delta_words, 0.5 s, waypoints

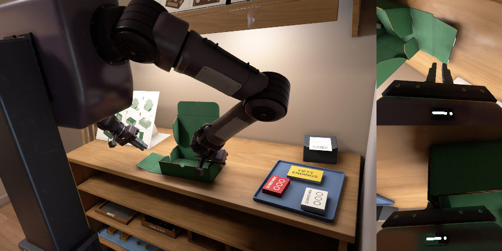R 63 539 942, 30 78 55, -88 0 47, 9. L -264 493 1094, 60 77 23, -77 48 41, 13. Base. Camera 1368, -4 35 94, 99 12 0

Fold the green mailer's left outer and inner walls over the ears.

R down 8 tipaway 1 tipright 1 close 9 L left 30 down 30 away 20 tipaway 5 cw 2 tipleft 17 B500500500
